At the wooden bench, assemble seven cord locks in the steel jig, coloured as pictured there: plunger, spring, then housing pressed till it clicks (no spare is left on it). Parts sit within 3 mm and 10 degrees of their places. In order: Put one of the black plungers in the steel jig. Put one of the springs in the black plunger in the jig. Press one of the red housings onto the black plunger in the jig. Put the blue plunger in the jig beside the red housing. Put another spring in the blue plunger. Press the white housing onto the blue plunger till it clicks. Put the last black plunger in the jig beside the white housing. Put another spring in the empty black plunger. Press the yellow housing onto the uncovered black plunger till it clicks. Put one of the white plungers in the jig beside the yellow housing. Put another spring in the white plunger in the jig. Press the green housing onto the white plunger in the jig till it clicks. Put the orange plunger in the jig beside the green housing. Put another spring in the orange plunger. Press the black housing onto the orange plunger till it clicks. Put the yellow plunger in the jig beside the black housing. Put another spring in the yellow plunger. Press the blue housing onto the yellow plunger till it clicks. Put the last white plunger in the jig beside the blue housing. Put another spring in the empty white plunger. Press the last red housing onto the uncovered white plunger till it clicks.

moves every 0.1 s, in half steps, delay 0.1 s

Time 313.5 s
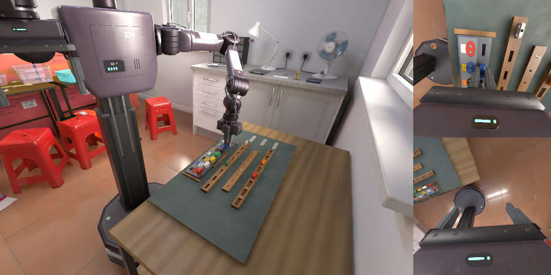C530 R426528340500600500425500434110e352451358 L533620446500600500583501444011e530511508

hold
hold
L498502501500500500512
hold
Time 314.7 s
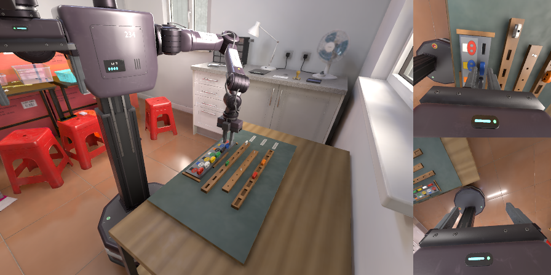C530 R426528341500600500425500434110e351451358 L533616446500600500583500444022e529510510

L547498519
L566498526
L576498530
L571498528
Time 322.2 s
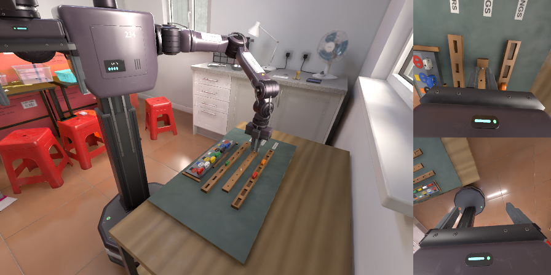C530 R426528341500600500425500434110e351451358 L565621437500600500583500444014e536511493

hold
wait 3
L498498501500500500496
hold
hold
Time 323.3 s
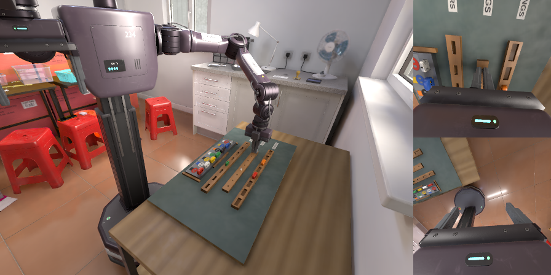C530 R426528341500600500425500434110e351451358 L565622437500600500583500444004e536512492

hold
L496494502
L496482502
L496468502
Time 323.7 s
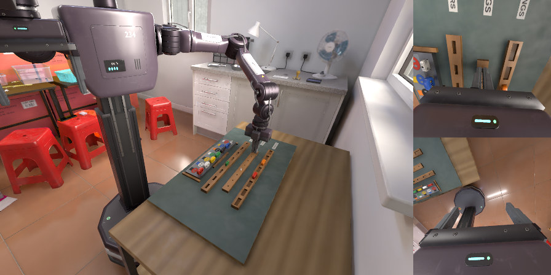C530 R426528341500600500425500434110e351451358 L565622437500600500583500444003e536512492

L488460507499500498506
L478460516
L460472528
L445486539
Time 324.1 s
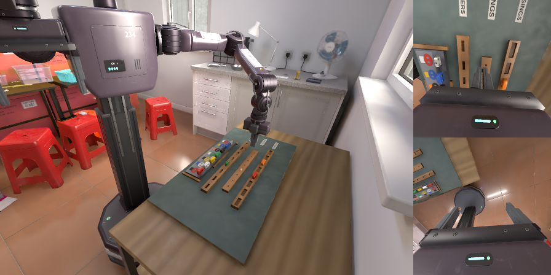C530 R426528341500600500425500434110e351451358 L562614439501600499583499444003e535510498

L428494550
L420498556
L426500551
L441500540
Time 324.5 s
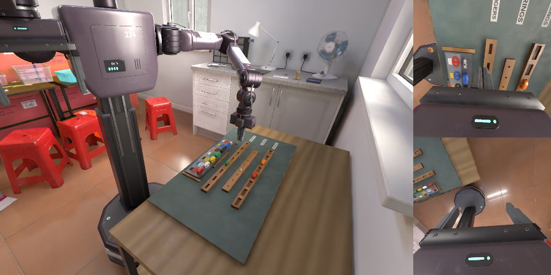C530 R426528341500600500425500434110e351451358 L546613450501600499583499444003e529509512

L459504526
L476510515
L488512507
L497510503
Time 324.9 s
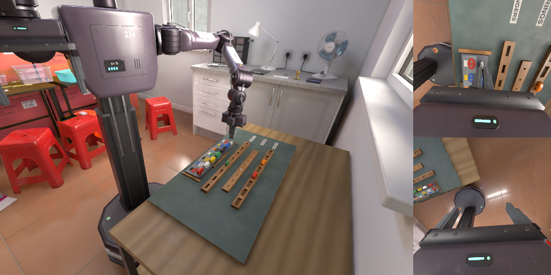C530 R426528341500600500425500434110e352451358 L539615455500600499583499444003e524509518

L498504501
hold
hold
hold
L500500500
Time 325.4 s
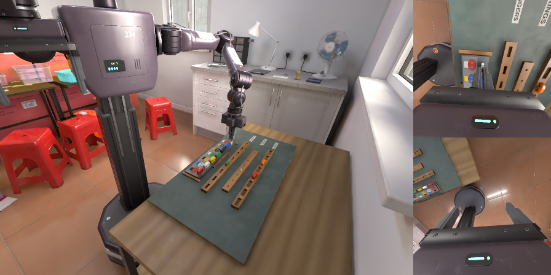C530 R426528341500600500425500434110e352451358 L539616455500600499583499444003e524510518

L500502500
L498504501
L498506501
L498508501
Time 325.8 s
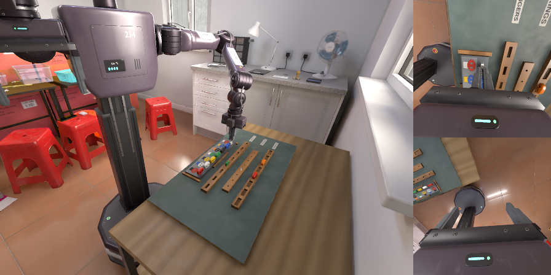C530 R426528341500600500425500434110e352451358 L539617455500600500583500444003e525510518

L498508501
L497506499
hold
L496500502
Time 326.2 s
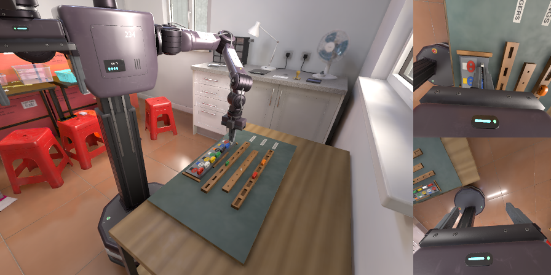C530 R426528341500600500425500434110e352451358 L539619455500600499583499444003e525510517

hold
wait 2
L498498501500500500510
hold
hold
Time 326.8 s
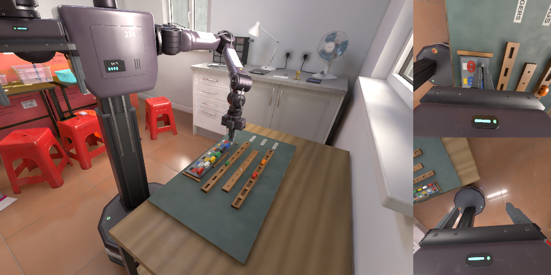C530 R426528341500600500425500434110e351451358 L539619455500600499583500444003e525510517

hold
hold
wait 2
L498486501
L497474499500500500508
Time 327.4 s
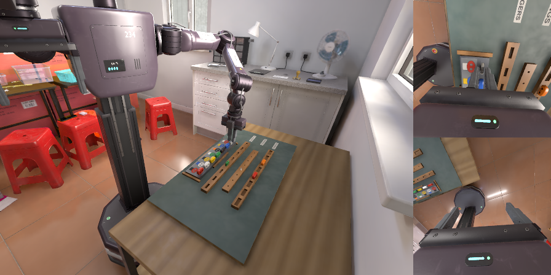C530 R426528341500600500425500434110e352451358 L539619455500600499583500444013e525510517

L501480491
L504492479
L509498461
L514498442e538498440
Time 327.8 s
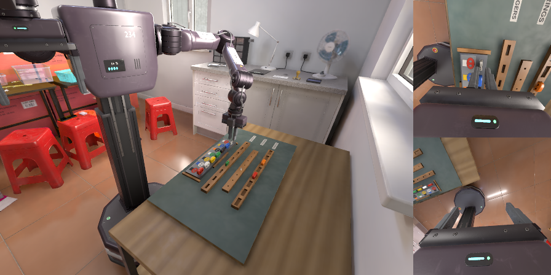C530 R426528341500600500425500434110e352451358 L539615453500600499583500444016e526510516

L518498425
L523498412
L521498406
L523498405
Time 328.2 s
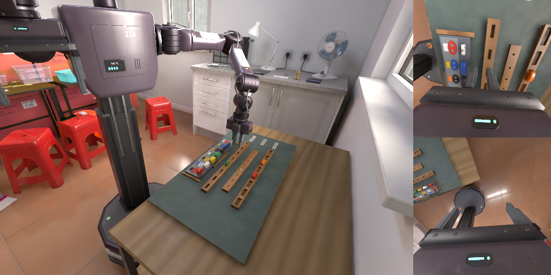C530 R426528341500600500425500434110e352451358 L544616437500600500583500444021e534510501

L523498405
L523498405e515502398
L524496405
L525496407
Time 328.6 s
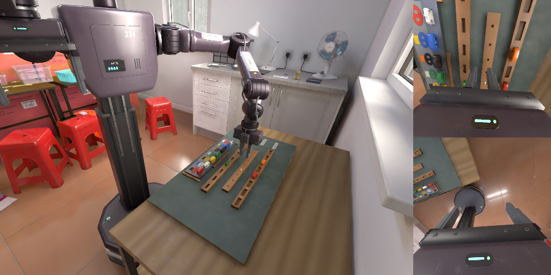C530 R426528341500600500425500434110e351450358 L549616416500600500583500444021e538511481

L520500420
L516500435
L510508457
L507520475
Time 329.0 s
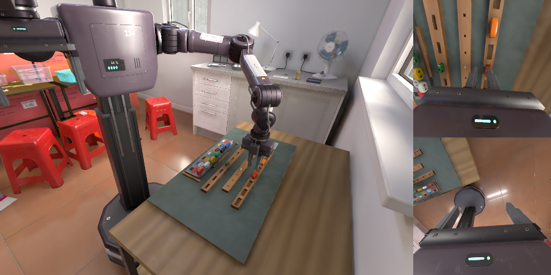C530 R426528340500600500425500434110e351450358 L554616398500600500583500444021e538513462

L502528490
L501526497
L498516501
hold
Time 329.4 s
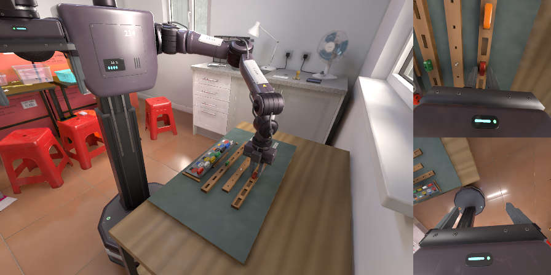C530 R426528341500600500425500434110e351450358 L555621394500600500583500444021e536516457

hold
L499498503
hold
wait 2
L500498504
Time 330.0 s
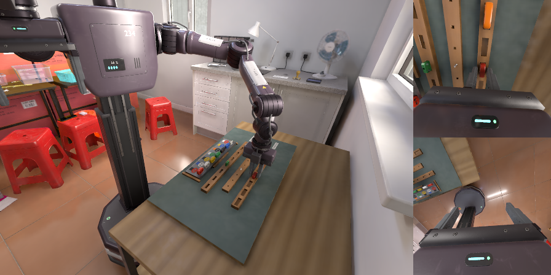C530 R426528341500600500425500434110e351450358 L555622394500600500583500444021e536516457

hold
hold
hold
L498498501500500500479
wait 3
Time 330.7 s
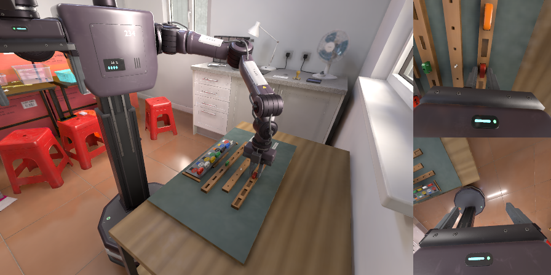C530 R426528341500600500425500434110e351450358 L555622395500600500583500444021e536516457

hold
hold
L498492501
L498478501
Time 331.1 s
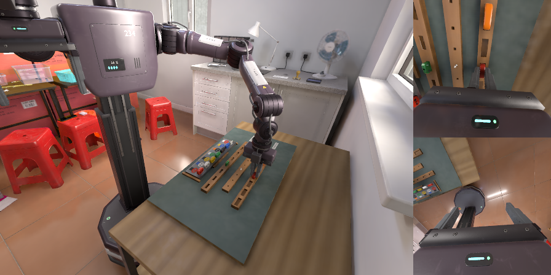C530 R426528341500600500425500434110e351450358 L555622395500600500583500444011e536516457

L496466506
L494460516
L491464530e508478529
L486476549e509482546
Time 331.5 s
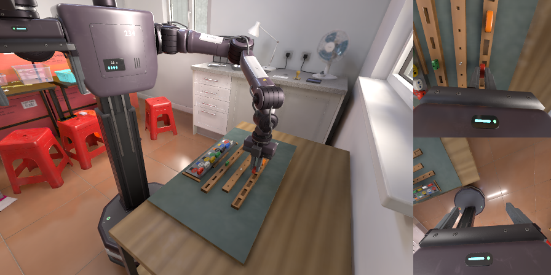C530 R426528341500600500425500434110e351450358 L555615396500600499583499444011e537513461

L482488569e508488560
L478496586
L473498594
L471500600
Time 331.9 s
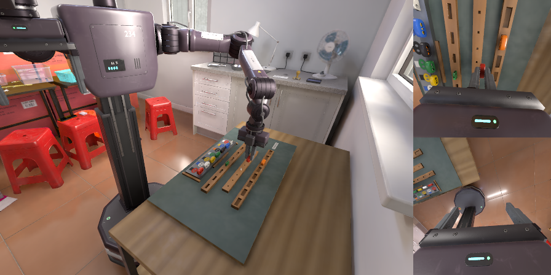C530 R426528341500600500425500434110e351450358 L551613412500600499583499444011e539510475

L474498596
L473500594
L472500597
L472498597
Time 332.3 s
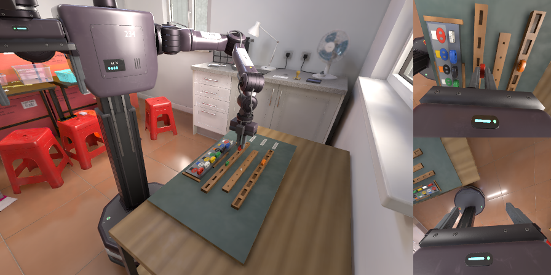C530 R426528341500600500425500434110e351451358 L545613433500600499583499444011e535509496

L473498590
L478500575
L483502557
L488508538
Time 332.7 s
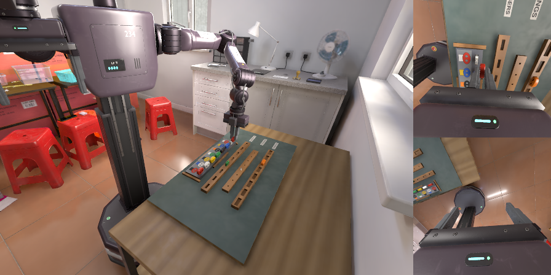C530 R426528341500600500425500434110e351451358 L540613452500600499583499444011e527509515

L492510521
L497504508
hold
hold
hold
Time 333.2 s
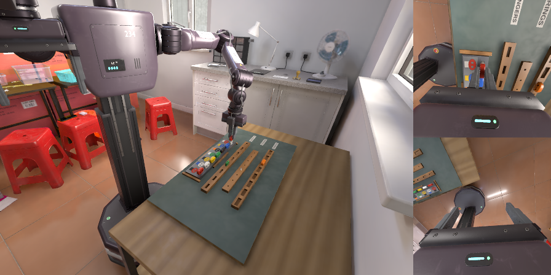C530 R426528341500600500425500434110e352450358 L539614456500600500583500444011e524509519

hold
hold
L497498499
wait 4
L497502499
L497504499
L498508501
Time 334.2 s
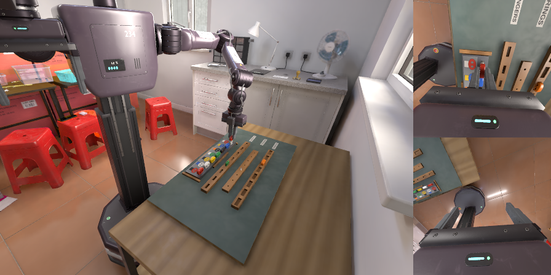C530 R426528341500600500425500434110e351451358 L539615455500600500583500444011e524509519

L498510501
L498510501
L498508501
L498508501
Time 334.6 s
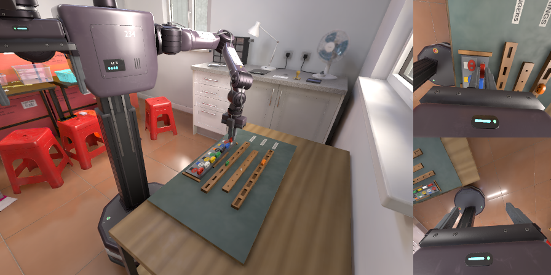C530 R426528341500600500425500434110e351451358 L539617455500600500583500444011e525509518

L497510499
L497510499
L498510501
L498510501
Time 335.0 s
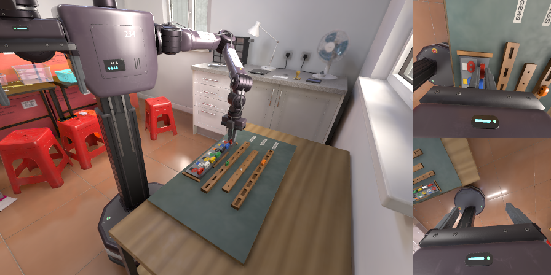C530 R426528341500600500425500434110e351451358 L539619455500600500583500444011e525510517

L496510502
L496516502
L496520502
L498524501
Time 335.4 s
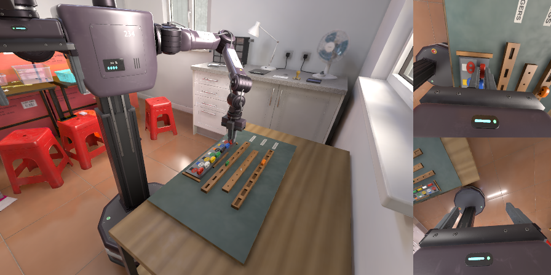C530 R425528341500600500425500434110e352450358 L539620455501600500583499444011e526510516

L498528501
L497532503
L501502502
hold
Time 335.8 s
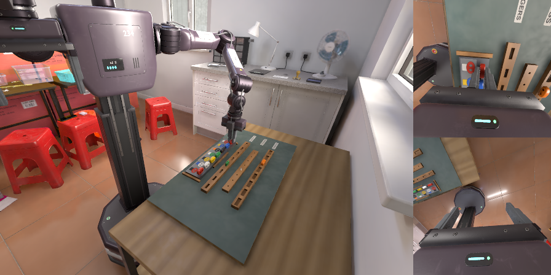C530 R425528341500600500425500434110e352450358 L539620455500600500583500444011e526510516

L500502500
hold
hold
hold
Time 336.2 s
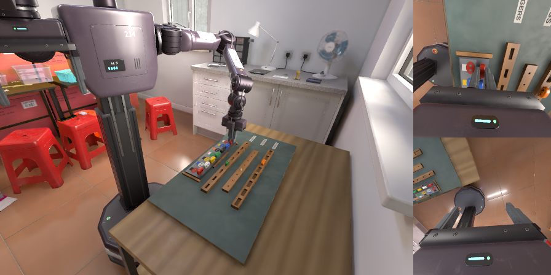C530 R426528341500600500425500434110e352451358 L539620455500600500583500444011e526510516

L498498501
hold
hold
hold
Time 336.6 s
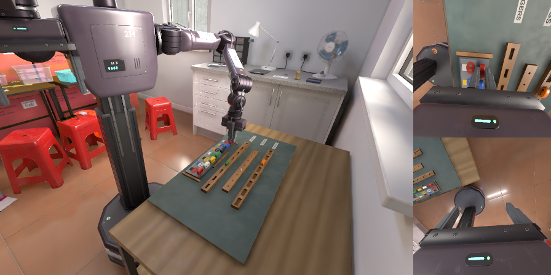C530 R426528341500600500425500434110e352451358 L539620455500600500583500444011e526510516

L498500501500500500512
hold
hold
hold
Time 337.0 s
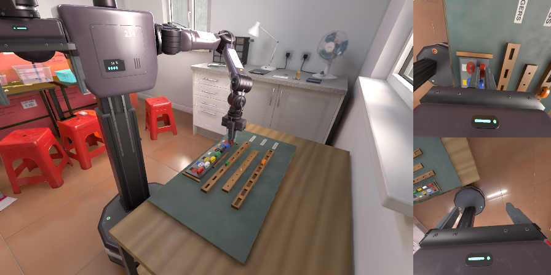C530 R426528341500600500425500434110e351450358 L539620455500600500583500444014e526510516

L498496501
L498490501
L496482500500500500527
L496468500
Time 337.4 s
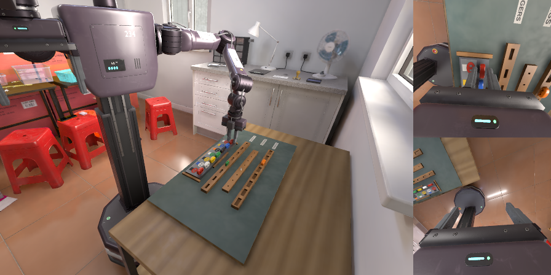C530 R426528341500600500425500434110e351450358 L539619455500600500583500444023e525510517

L498452501
L496438502
L498432501
L498438501
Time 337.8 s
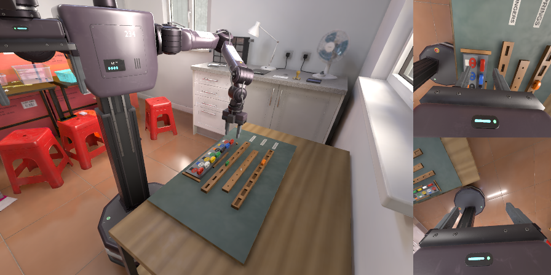C530 R426528341500600500425500434110e351450358 L539610455500600500583500444050e523509520

L498450501
L498466501
L498480501
hold
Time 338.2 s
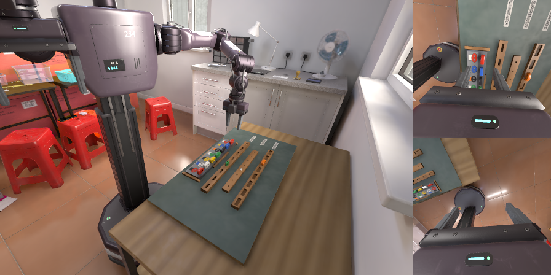C530 R426528341500600500425500434110e352450358 L539599456500600500583500444050e520508523

hold
hold
hold
hold
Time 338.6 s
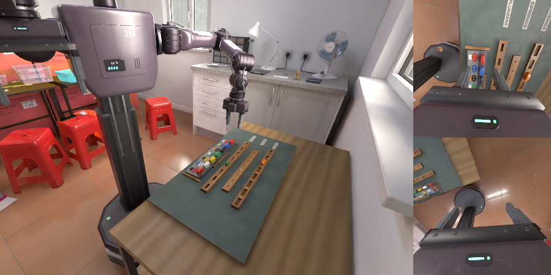C530 R426528341500600500425500434110e352450358 L539598456500600500583500444050e520508523

L497498499
hold
L497498499
hold
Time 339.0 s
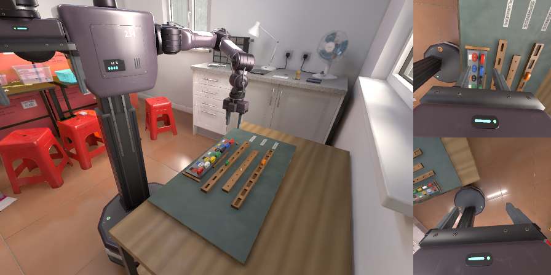C530 R426528341500600500425500434110e351450358 L539598455500600500583500444050e520508523

hold
hold
hold
hold
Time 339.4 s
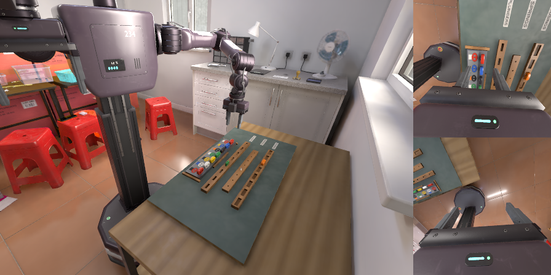C530 R426528341500600500425500434110e351450358 L539598455500600500583500444050e521508523

done
